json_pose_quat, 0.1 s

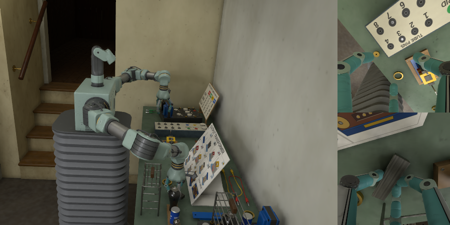R 453 -293 874, 0 0 -100, -70 -71 0, 19, tips 0 -29 146, 8 10 142, -6 10 142. L 400 402 1049, 0 0 -100, 100 0 0, 81, tips 0 48 146, 42 -25 146, -42 -24 147. Base. Camera 287 -1503 1779, 8 93 -36, 100 -5 8
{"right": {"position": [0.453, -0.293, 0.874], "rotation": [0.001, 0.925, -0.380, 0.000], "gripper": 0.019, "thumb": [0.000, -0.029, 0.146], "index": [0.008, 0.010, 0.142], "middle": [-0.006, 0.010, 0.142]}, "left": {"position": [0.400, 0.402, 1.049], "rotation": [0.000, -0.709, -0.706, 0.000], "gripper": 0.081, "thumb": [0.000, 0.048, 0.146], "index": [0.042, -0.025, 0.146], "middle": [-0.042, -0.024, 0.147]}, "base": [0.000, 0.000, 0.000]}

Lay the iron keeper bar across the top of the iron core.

{"right": {"position": [0.454, -0.293, 0.930], "rotation": [0.000, 0.925, -0.381, 0.001], "gripper": 0.004, "thumb": [0.000, -0.006, 0.137], "index": [0.004, -0.005, 0.137], "middle": [-0.002, -0.008, 0.135]}, "left": {"position": [0.399, 0.402, 1.049], "gripper": 0.080, "index": [0.042, -0.024, 0.146]}}
